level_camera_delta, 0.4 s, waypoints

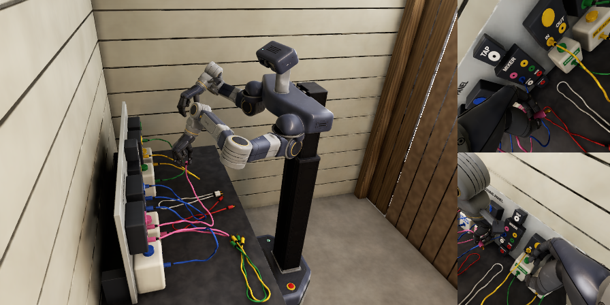R -174 608 1382, -11 96 -25, -86 -22 -45, 24, tips 15 27 124, 24 66 126, 6 66 125, -10 40 66, -21 39 60. L -166 739 1165, 23 97 -9, 96 -21 19, 9, tips 15 -35 124, 24 -60 125, 6 -58 125, -10 -42 56, -22 -42 51. Base. Camera 1014, 1 51 86, 100 -2 0

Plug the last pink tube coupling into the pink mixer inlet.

R500500500500500500501t500500500i500500500m500500500r500500499l500500500 L475481499508468494491t502484495i499508497m499509496r500500500l500500500 B500500500
